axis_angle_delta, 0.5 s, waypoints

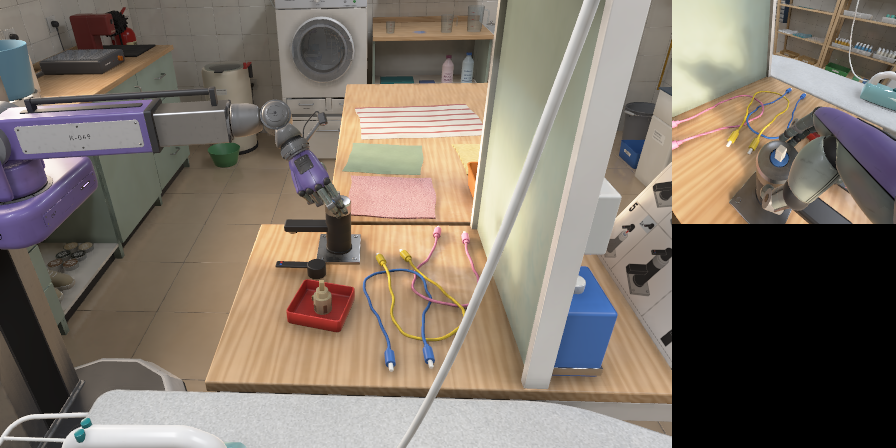R 793 -4 128, 45 14 -88, 26 -96 -2, 61, tips 15 8 122, 23 84 123, 7 84 123, -8 29 65, -17 31 56. Base. Camera 860 -1009 670, -6 86 -51, 100 5 -3

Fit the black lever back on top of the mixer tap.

position: -0.1 -0.1 2.2; rotation: 0.11 -0.63 0.76 0.3; gripper: 5.9; thumb: 0.0 0.2 0.0; index: 0.0 0.0 0.0; middle: 0.0 0.0 0.0; ring: -0.1 0.3 1.3; little: -0.1 0.2 1.4
base: 0.0 0.0 0.0
